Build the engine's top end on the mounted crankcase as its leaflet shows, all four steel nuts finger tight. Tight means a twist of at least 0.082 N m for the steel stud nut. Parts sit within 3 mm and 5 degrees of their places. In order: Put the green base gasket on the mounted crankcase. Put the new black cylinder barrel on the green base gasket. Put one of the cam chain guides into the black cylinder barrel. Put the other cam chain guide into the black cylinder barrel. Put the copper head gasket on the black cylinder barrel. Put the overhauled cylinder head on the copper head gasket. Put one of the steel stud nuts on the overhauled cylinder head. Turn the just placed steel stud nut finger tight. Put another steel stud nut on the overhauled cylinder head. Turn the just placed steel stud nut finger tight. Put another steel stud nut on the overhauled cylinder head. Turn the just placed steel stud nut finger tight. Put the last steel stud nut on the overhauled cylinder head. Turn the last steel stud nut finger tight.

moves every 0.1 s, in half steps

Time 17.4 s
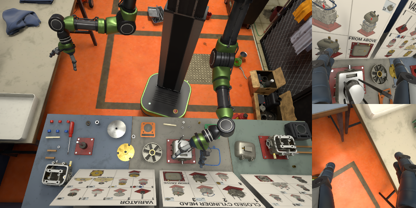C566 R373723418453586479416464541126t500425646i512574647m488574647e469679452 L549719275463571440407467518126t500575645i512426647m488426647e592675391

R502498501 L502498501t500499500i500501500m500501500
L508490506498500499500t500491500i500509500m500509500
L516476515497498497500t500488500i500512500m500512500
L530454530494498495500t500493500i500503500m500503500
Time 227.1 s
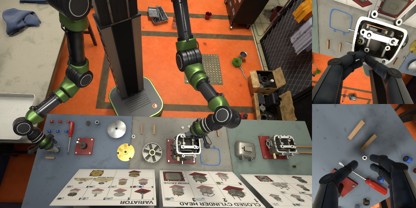C566 R371757299500600500426500567025t500478645i512520647m488520647e412697378 L556707302501600500401501485003t500511645i512491646m488490646e548670386

Lt500510501i500488501m500490501
Lt500505501i500493501m500494501
Li500498500m500498500
hold
L505500504
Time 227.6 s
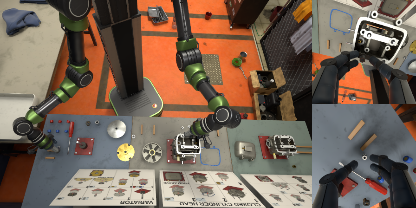C566 R371757299500600500426500567025t500478645i512520647m488520647e412697378 L556707302501600500401501485022t500520646i512481646m488481646e548670386

L512500507
L516498508
L512498507
L506498505
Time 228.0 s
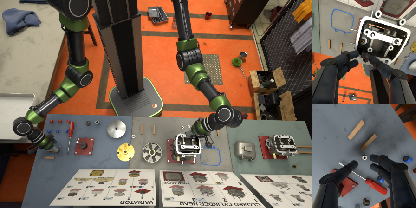C566 R371757299500600500426500567025t500478645i512520647m488520647e412697378 L558707303501600500401500485022t500520646i512481646m488481646e549670386

hold
hold
L504498511
L507498516
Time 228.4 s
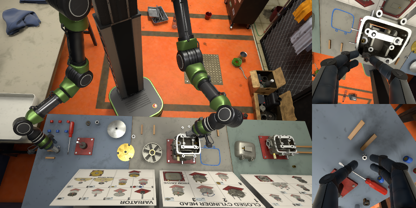C566 R371757299500600500426500567025t500478645i512520647m488520647e412697378 L558707303501600500401501485022t500520646i512481646m488481646e549670386

L512500520
L513500519
L517498517
L518498512t500498499
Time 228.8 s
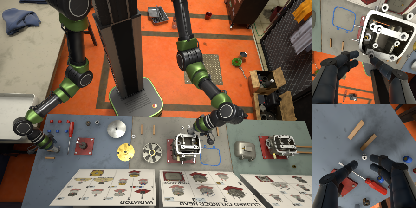C566 R371757299500600500426500567025t500478645i512520647m488520647e412697378 L560707306501600500401501485023t500522646i512481646m488481646e550672388

L521498506
L522500502t500497499
L523498498t500497499
L521498494t500497499
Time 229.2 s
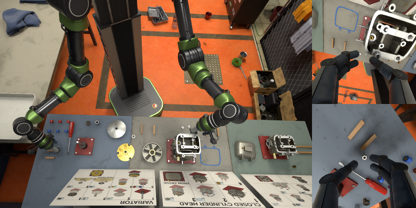C566 R371757299500600500426500567025t500478645i512520647m488520647e412697378 L564707306501600500401500485021t500520645i512481646m488481646e551671388

L519498487
L514500483
L505500481t500501500
L497498482t500501501
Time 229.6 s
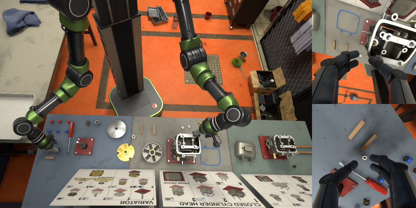C566 R371757299500600500426500567025t500478645i512520647m488520647e412697378 L566707303500600500401500485020t500518645i512481646m488481646e553668385

L490498484t500502501
L485498487
L482498490t500503501
L480500496
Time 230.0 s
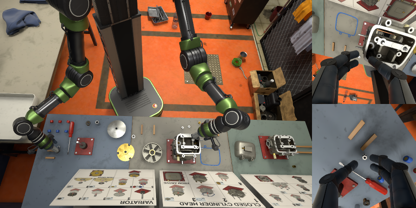C566 R372757299500600500426500567025t500478645i512520647m488520647e412697378 L564707300501600500401501485019t500518645i512481646m488481646e552666383

L479500501t500504501
L479500506
L480500512t500504501
L483500517
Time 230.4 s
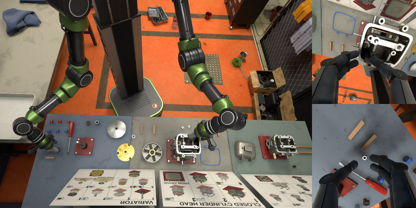C566 R371757299500600500426500567025t500478645i512520647m488520647e412697378 L560707300501600500401501485023t500522646i512481646m488481646e550667384

L488498518
L492500519
L494498516t500499500
L494498513t500498499
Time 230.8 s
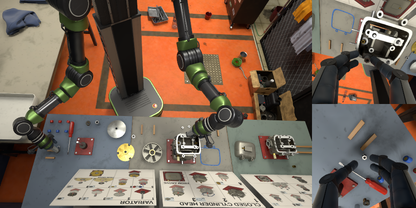C566 R371757299500600500426500567025t500478645i512520647m488520647e412697378 L558707303501600500401501485024t500522646i512481646m488481646e549670386

hold
hold
hold
hold
L506498508
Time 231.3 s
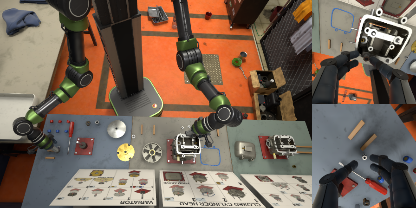C566 R371757299500600500426500567025t500478645i512520647m488520647e412697378 L558707303501600500401501485022t500520645i512481646m488481646e549671386

L513498513
L516500515
L519500515t500499500
L518500512
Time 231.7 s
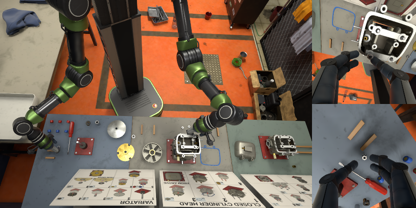C566 R371757299500600500426500567025t500478645i512520647m488520647e412697378 L560707305501600500401500485025t500523646i512481646m488481646e549672388

L521498509t500496499
L520498504
L521498499t500495499
L521498494t500494499
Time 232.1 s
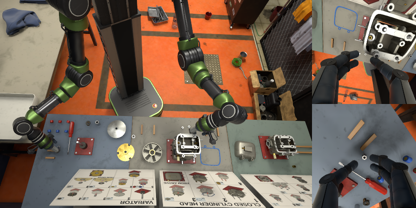C566 R371757299500600500426500567025t500478645i512520647m488520647e412697378 L563707306500600500401500485022t500520645i512481646m488481646e551671388

L519498490
L514498486t500498500
L508498484
L501498483
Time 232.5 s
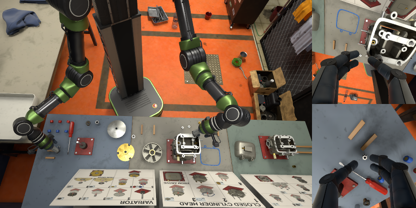C566 R372757299500600500426500567025t500478645i512520647m488520647e412697378 L565707303500600500401500485018t500517645i512481646m488481646e552669386

L494498485t500502501
L489500488t500503501
L485500490t500505501
L482500493t500506501
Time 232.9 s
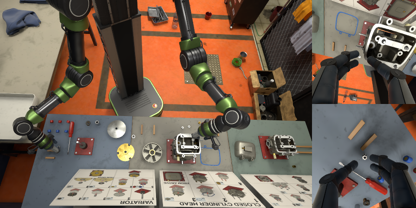C566 R372757299500600500426500567025t500478645i512520647m488520647e412697378 L564707301501600500401501485018t500516645i512481646m488481646e552667384

L480500499t500507501
L481500505
L481500510t500507501
L483500514t500505501
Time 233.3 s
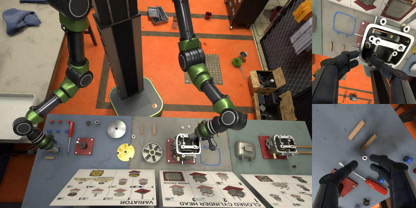C566 R371757299500600500426500567025t500478645i512520647m488520647e412697378 L561707300501600500401501485024t500522645i512481646m488481646e551667384

L486498517t500503501
L492500519
L495500519t500499500
L494500516t500497499
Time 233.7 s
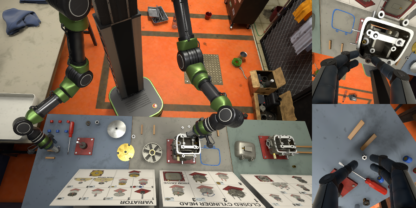C566 R371757299500600500426500567025t500478645i512520647m488520647e412697378 L559707303501600500401501485026t500524646i512481646m488481646e549670386

L491498514t500496499
hold
Lt500498500
hold
hold
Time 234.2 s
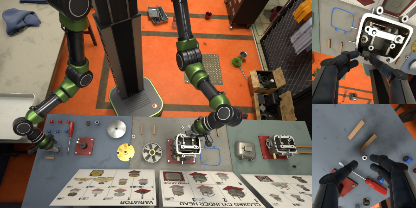C566 R371757299500600500426500567025t500478645i512520647m488520647e412697378 L558707304501600500401501485022t500520645i512481646m488481646e549671387

L508500506
L515500510
L520500514
L518498512
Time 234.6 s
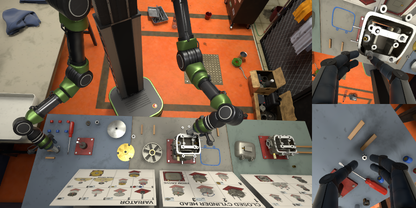C566 R371757299500600500426500567025t500478645i512520647m488520647e412697378 L560707305501600500401500485024t500523646i512481646m488481646e549672387

L515498510t500497499
hold
Lt500495499
hold
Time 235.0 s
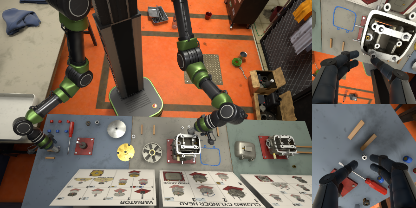C566 R371757299500600500426500567025t500478645i512520647m488520647e412697378 L561707306500600500401500485024t500523646i512481646m488481646e550672388

Lt500494499
hold
Lt500494498
hold
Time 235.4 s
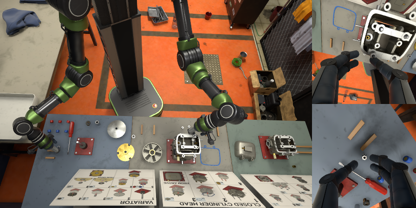C566 R371757299500600500426500567025t500478645i512520647m488520647e412697378 L561707306500600500401500485022t500521646i512481646m488481646e550672388

hold
hold
L507498501t500496499
L513498500t500496499
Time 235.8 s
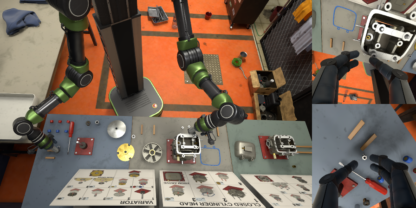C566 R371757299500600500426500567025t500478645i512520647m488520647e412697378 L561707306500600500401500485021t500520645i512481646m488481646e550672388

L520498498
L521498497
L514498499t500499500
Lt500501500
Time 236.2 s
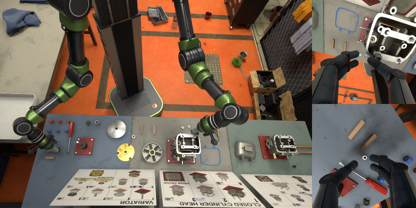C566 R372757299500600500426500567025t500478645i512520647m488520647e412697378 L564707305500600500401500485018t500516644i512481646m488481646e552671387

Lt500503501
Lt500504501
hold
Lt500505501
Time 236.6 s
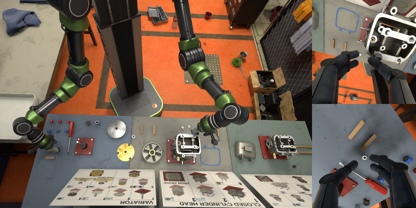C566 R371757299500600500426500567025t500478645i512520647m488520647e412697378 L564707306501600500401501485019t500517644i512481646m488481646e552671387

L503500500
L505500494t500505502
L507500488t500505502
L504500483t500505502
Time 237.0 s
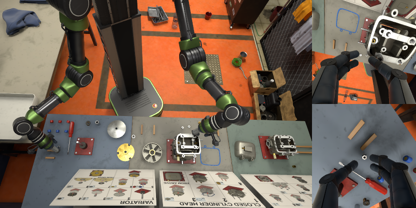C566 R372757299500600500426500567025t500478645i512520647m488520647e412697378 L565707305500600500401500485020t500518645i512481646m488481646e552670386

L501500483t500506502
hold
hold
Lt500506501
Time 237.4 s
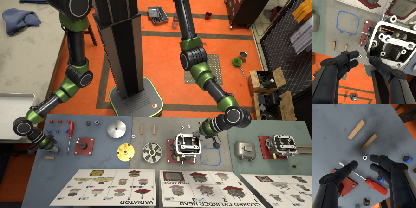C566 R372757299500600500426500567025t500478645i512520647m488520647e412697378 L566707302500600500401500485020t500519646i512481646m488481646e553667385

Lt500507501
hold
hold
L491500498
L488500493
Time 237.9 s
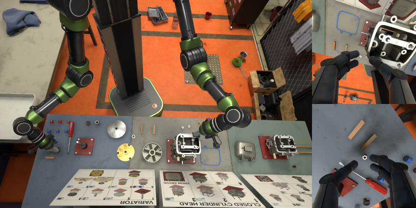C566 R372757299500600500426500567025t500478645i512520647m488520647e412697378 L566707302501600500401500485021t500519645i512481646m488481646e553667385

L482500490t500507502
L481500492t500508502
hold
hold
